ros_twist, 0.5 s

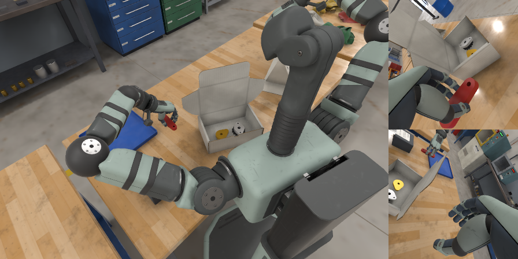R 438 -306 364, -1 0 -100, 50 86 0, 44, tips 12 12 105, 18 68 105, 3 68 105, -11 68 102. L 428 179 156, 1 0 -100, -9 100 0, 20, tips 14 -21 104, 19 -55 105, 0 -53 105, -8 -35 48. Base. Camera -174 327 814, 60 -25 -76, -45 -89 -7

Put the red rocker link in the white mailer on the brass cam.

right_twist: {linear: {x: 0.001, y: -0.002, z: -0.001}, angular: {x: 0.00, y: 0.00, z: 0.00}}
right_gripper: {position: 0.044}
right_thumb: {thumb_x: 0.000, thumb_y: 0.000, thumb_z: 0.000}
right_index: {index_x: 0.000, index_y: 0.000, index_z: 0.000}
right_middle: {middle_x: 0.000, middle_y: 0.000, middle_z: 0.000}
right_ring: {ring_x: 0.000, ring_y: 0.000, ring_z: 0.000}
left_twist: {linear: {x: -0.088, y: -0.276, z: -0.045}, angular: {x: 0.01, y: 0.00, z: -0.15}}
left_gripper: {position: 0.005}
left_thumb: {thumb_x: -0.004, thumb_y: 0.002, thumb_z: 0.002}
left_index: {index_x: 0.000, index_y: 0.000, index_z: 0.000}
left_middle: {middle_x: 0.000, middle_y: 0.000, middle_z: 0.000}
left_ring: {ring_x: 0.000, ring_y: -0.002, ring_z: -0.002}
cmd_vel: {linear: {x: 0.000, y: 0.000}, angular: {z: 0.000}}
